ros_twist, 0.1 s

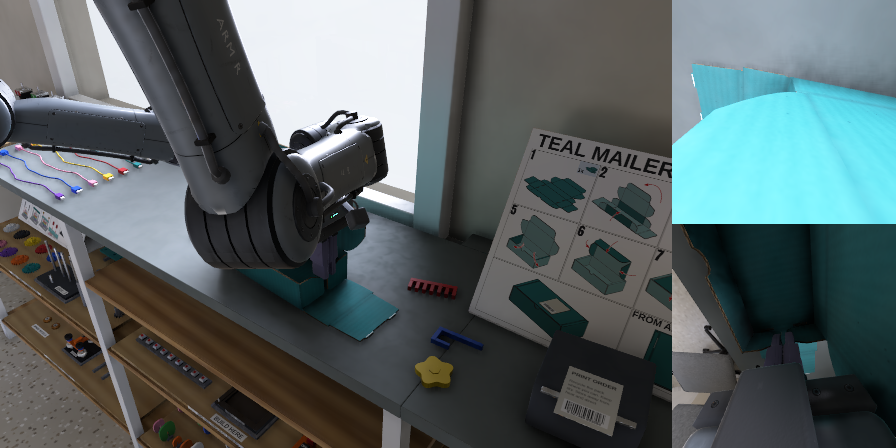R 377 -128 56, 0 0 -100, 100 -6 0, 6. L 390 82 21, 0 0 -100, -6 -100 0, 27. Base. Camera -153 -593 565, 66 54 -52, 63 -78 -2

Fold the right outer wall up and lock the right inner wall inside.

right_twist: {linear: {x: 0.000, y: 0.000, z: 0.000}, angular: {x: 0.00, y: 0.00, z: 0.00}}
right_gripper: {position: 0.008}
left_twist: {linear: {x: 0.000, y: -0.004, z: -0.013}, angular: {x: 0.00, y: 0.00, z: 0.04}}
left_gripper: {position: 0.024}
cmd_vel: {linear: {x: 0.000, y: 0.000}, angular: {z: 0.00}}
